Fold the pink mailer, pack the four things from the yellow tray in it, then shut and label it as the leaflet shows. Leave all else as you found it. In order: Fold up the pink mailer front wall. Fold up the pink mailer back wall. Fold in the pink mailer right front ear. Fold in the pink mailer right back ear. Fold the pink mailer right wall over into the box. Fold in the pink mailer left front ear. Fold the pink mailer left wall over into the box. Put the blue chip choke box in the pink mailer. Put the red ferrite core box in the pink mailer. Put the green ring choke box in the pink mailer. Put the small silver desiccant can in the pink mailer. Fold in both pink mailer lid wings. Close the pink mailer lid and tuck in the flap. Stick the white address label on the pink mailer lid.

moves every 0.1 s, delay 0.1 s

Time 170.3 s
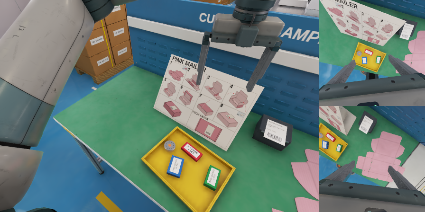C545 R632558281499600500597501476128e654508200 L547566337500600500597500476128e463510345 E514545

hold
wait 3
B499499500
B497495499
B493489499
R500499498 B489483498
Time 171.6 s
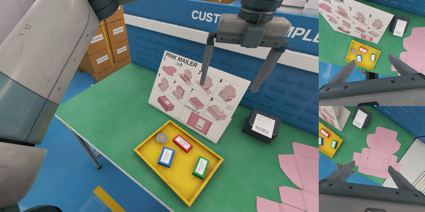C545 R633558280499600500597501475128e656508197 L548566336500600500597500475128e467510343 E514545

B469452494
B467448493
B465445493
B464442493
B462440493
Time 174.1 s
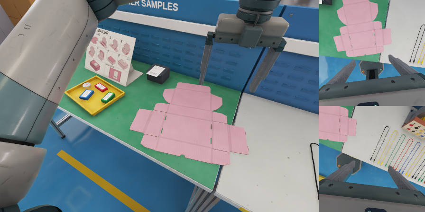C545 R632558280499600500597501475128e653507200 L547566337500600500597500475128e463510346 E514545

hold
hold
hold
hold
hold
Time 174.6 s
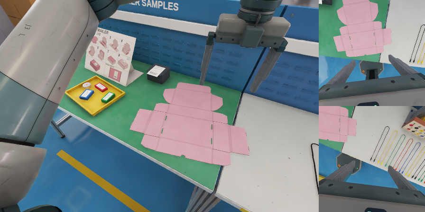C545 R632558280499600500597501475128e653508199 L548566337500600500597500475128e464510345 E514545

hold
hold
L500500497499500499500
L502501494498499498500
L504502491496498497500
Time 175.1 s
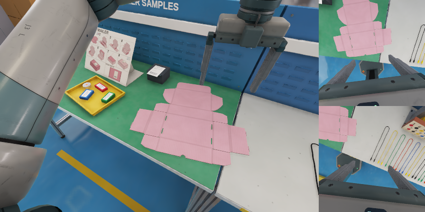C545 R632558280499600500597501475128e653507199 L548566336500600499597500475128e464510345 E514545

L506503487494497496500e500504502
L509505483492496495500e499504502
L511505478490495493500e497505503
L514505474488493492500e496508504
L516503470485491491500e495510505
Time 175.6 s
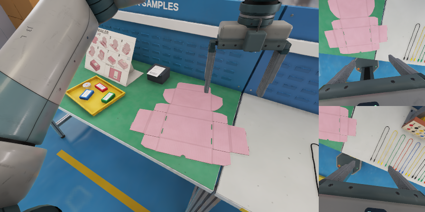C545 R632558280499600500597501475128e654507199 L552569330508599489598490481128e462512346 E514545

L518502467482490490500e494513506
L519499464480488490500e493513506
L521496462478487490500e492514506
L523491460475485490500e492516507
L524486460473483490500e492516507
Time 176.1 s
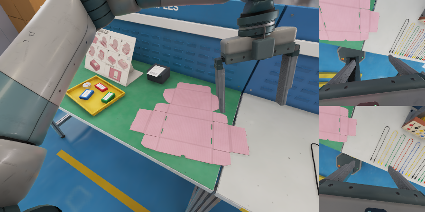C545 R632558280499600500597501475128e653507199 L560569317523592468597476500128e460516348 E514545

L525481462470481491500e489518508
L525476464467479492500e488520508
L526470468465478493500e490519507
L527465473462476495500e489521507
L527461480460475497500e489521507
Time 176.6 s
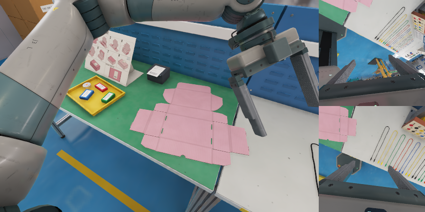C545 R632558280499600500597501475128e654507199 L572560300549563440586475544128e455523351 E514545

L527460488457474499500e489523507
L527459499455473501500e490522506
L527462509453472503500e492521505
L526467519452471506500
L525474528450471509500
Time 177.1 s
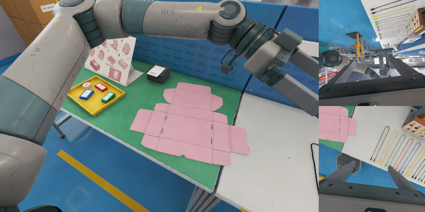C545 R632558280499600500597501475128e654507199 L585543297574523437560518578128e450531354 E514545

L522484537449470511500
L520496545449470513500
L515510551449470515500
L510524554450470517500e495515502
L504539554451469519500e495515502
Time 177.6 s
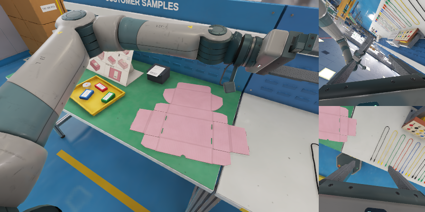C545 R632558280499600500597501475128e654507199 L594540315595502468517581556128e447538355 E514545

L496553551453469521500e495517502
L488565546454469523500e494516502
L479575539456470524500e496515501
L471581531459470525500e496515501
L462584522462471526500e495514501
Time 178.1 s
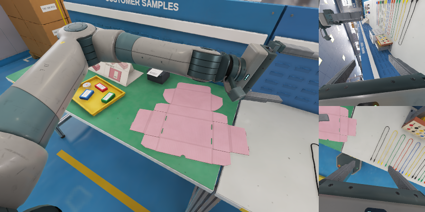C545 R632558280499600500597501475128e654507199 L591566336597525505476596487128e444546356 E514545

Re500497502 L454584512465471527500e496512501
Re499498502 L446582504468473528500e496510500
Re499501501 L441578495471474529500e497509500
L437572490474476529500e497508501
L434564484477478528500e498507500
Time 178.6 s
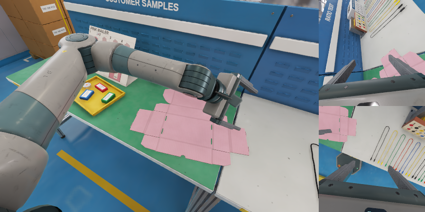C545 R632558280499600500597501475128e654507199 L571602340572567517460561431128e442552356 E514545

L432556481480480528500e497508500
L433548478483482527500e498509500
L435539477485484526500e499506500
L439532476488486524500e500507500
L443525477490488522500e499507500
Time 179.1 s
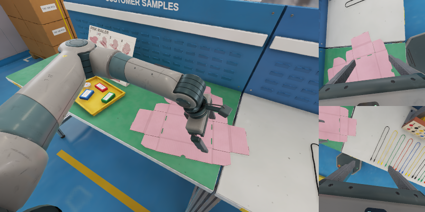C545 R632558280499600500597501475128e654507199 L545623333539591512466526410128e440555356 E514545

L448519479492490520500e499507500
L454513482493492518500e500503500
L461509485494493515500e502503499
L468506487495495513500e501503500
L475504490497496510500e501504500
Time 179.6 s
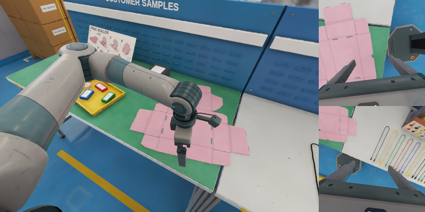C545 R632558280499600500597501475128e654508199 L522632324508600502477504403128e439558356 E514545

L482503492498497507500
L489501495499498504500
L494500497
hold
hold
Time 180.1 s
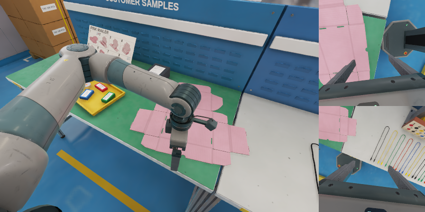C545 R632558280499600500597501475128e654507199 L516633321500600500480500402128e439558356 E514545

L499499500
hold
hold
hold
L499499499
L498498499
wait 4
R499500499
R499502499500502501500
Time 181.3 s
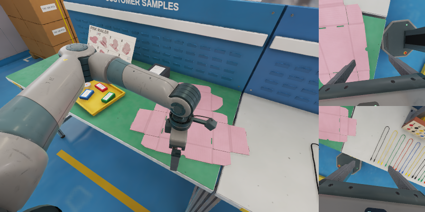C545 R632558280499600500597501475128e654507199 L516633321500600500480500402128e438558356 E514545

R500505499501503502500
R501508499501505504500
R501511499502506505500
R501515499502508506500
R500518500502510507500e507521496
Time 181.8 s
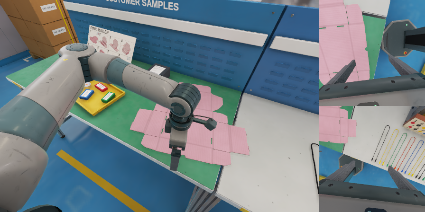C545 R633561280494600502595506470128e656514198 L516633321500600500480500402128e438558356 E514545

R500522501501511508500
R499525502501512509500
R497529504501512510500e510536498 L499500499
R496532506501513511500e510541500
R494534508501513512500e509543502
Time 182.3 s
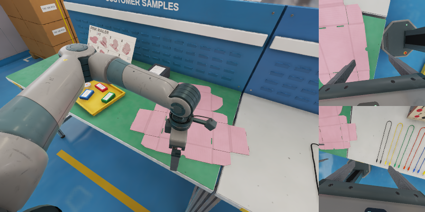C545 R633572281482598506587519454128e660528196 L516633321500600500480500402128e438558356 E514545

R491537511500513513500
R487539515500512513500
R483542519499511513500e507554513
R479543522499510513500e506554518
R474544526498509513500e503557526
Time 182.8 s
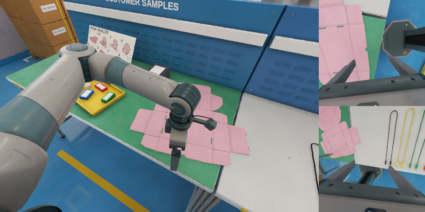C545 R629589288464593510572534439128e664550201 L516633321500600500480500402128e438558356 E514545

R468543530498507512500e501558532
R463542535498506511500e498557541
R457541539497504510500e496554546
R452539542497501508500e493549553
R447536545498499506500e490543559
